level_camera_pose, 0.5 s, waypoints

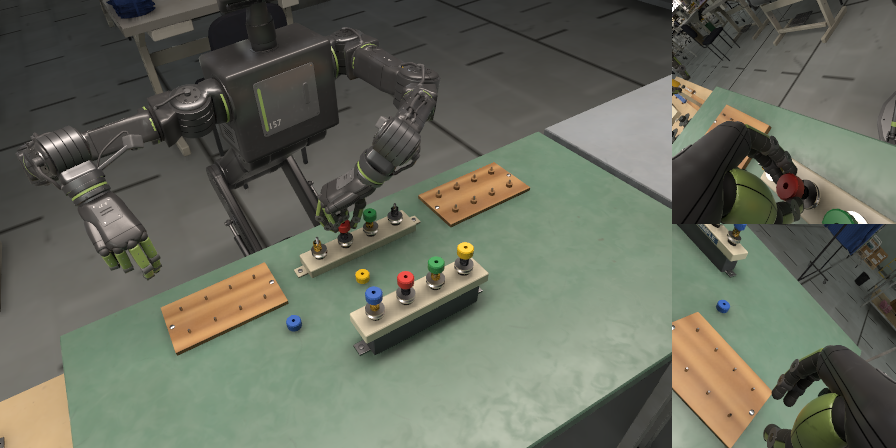R -392 596 595, -1 100 1, 67 1 -74, 25, tips 15 27 125, 23 66 125, 6 67 125, -10 41 66, -21 38 59. L -50 662 732, 0 100 1, 100 1 -5, 19, tips 16 -30 124, 24 -65 125, 6 -65 125, -10 -43 56, -22 -42 51. Base. Camera 743, -7 67 74, 100 10 0
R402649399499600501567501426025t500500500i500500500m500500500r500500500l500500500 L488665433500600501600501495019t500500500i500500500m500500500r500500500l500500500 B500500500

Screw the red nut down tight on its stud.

Rm500501500 L488666433500600501598499519035t499509500i500493500m500493500r500502504l500501502
